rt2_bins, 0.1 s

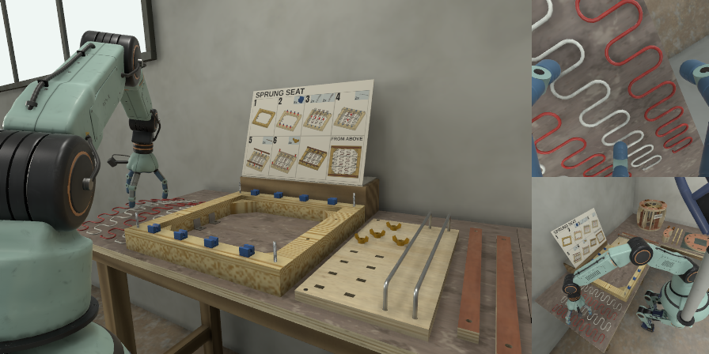R 444 484 45, 0 20 -98, 87 48 10, 125, tips 0 -70 147, 61 35 147, -61 35 147. Base. Camera -200 -458 283, 81 56 -18, 56 -83 -4

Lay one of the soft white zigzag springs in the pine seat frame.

0 128 128 125 128 128 128 31 128 128 128 128 128 128 128 128 128 128 128 128
